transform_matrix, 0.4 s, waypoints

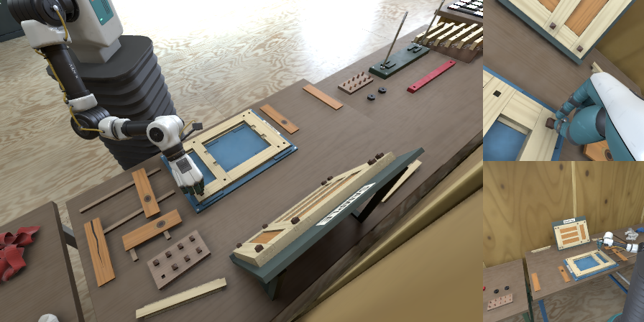R 466 -438 887, 5 -4 -100, 71 -70 6, 0, tips 13 39 124, 17 54 126, 7 44 69, -10 41 62, -21 40 56. Base. Camera 718 -814 1560, -16 60 -79, 98 18 -6
matrix: 0.702 0.710 0.049 0.466 0.712 -0.701 -0.036 -0.438 0.009 0.061 -0.998 0.887; gripper: 0.000; thumb: 0.013 0.039 0.124; index: 0.017 0.054 0.126; middle: 0.007 0.044 0.069; ring: -0.010 0.041 0.062; little: -0.021 0.040 0.056
base: 0.000 0.000 0.000

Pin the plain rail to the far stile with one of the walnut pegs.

matrix: 0.640 0.769 0.006 0.466 0.769 -0.640 0.001 -0.437 0.004 0.004 -1.000 0.884; gripper: 0.011; thumb: 0.014 0.029 0.124; index: 0.015 0.066 0.125; middle: 0.006 0.044 0.073; ring: -0.010 0.041 0.065; little: -0.021 0.040 0.059
base: 0.000 0.000 0.001
